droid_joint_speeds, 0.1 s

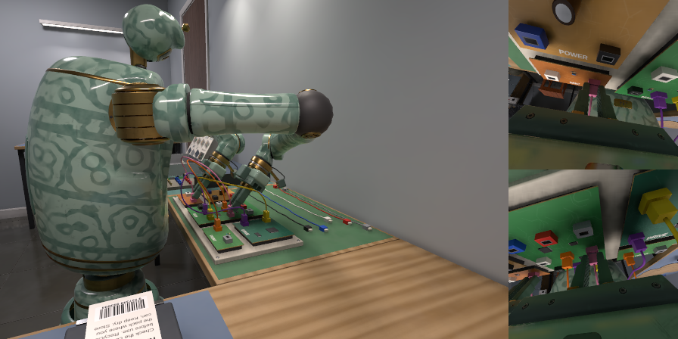R joints 105 22 -110 104 -83 95 43, 334 -68 854, -62 -1 -79, 1 -100 0, 15. L joints 96 34 -103 122 -94 97 53, 269 111 850, -62 0 -79, 0 -100 0, 15. Torso joints 236. Base. Camera 48 -824 1121, 41 89 -20, 91 -42 1

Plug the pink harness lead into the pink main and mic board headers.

[-0.04, -0.02, -0.02, -0.05, -0.01, -0.01, -0.03, 1.00, -0.02, -0.03, -0.03, -0.08, -0.01, -0.01, -0.05, 1.00, 0.000, 0.000, 0.000, 0.00]
